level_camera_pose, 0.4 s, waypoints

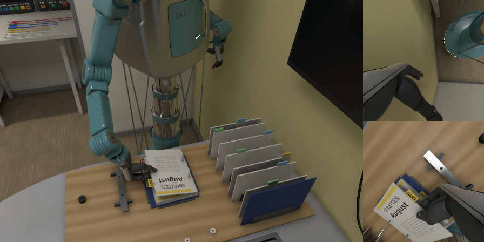R -86 776 613, 89 38 26, -37 92 -10, 0, tips 14 39 124, 21 53 126, 4 54 126. L 152 704 1314, -53 59 61, -65 -74 15, 96, tips 15 12 123, 21 -106 124, 4 -106 125. Base. Camera 1592, 1 66 75, 100 -2 0
R478694403589538526463592490000t500500500i500500500m500500500 L538676579447559561435426515096t500500500i500500500m500500500 B500500500

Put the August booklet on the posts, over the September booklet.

R478694403589539526463592490006t500497500i499503500m500504500
